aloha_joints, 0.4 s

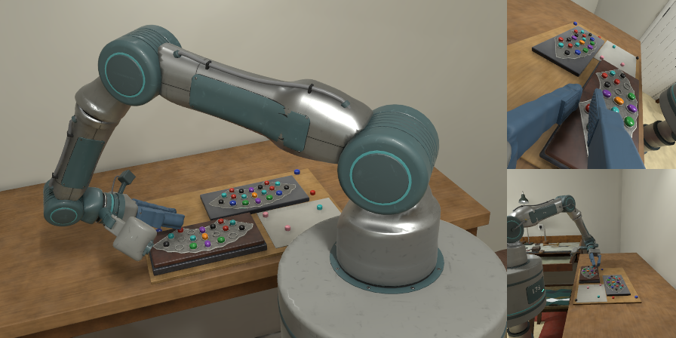R joints -68 68 79 -41 85 -32, 362 387 64, 38 -79 -48, -86 -49 12, 15. Torso joints 291. Base. Camera -724 154 755, 88 5 -47, 1 -100 -8
[-1.182, 1.187, 1.373, -0.712, 1.488, -0.558, 0.17, 0.291, 0.000, 0.000, 0.000]

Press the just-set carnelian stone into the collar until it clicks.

[-1.178, 1.168, 1.378, -0.711, 1.487, -0.569, 0.23, 0.290, 0.000, 0.000, 0.000]
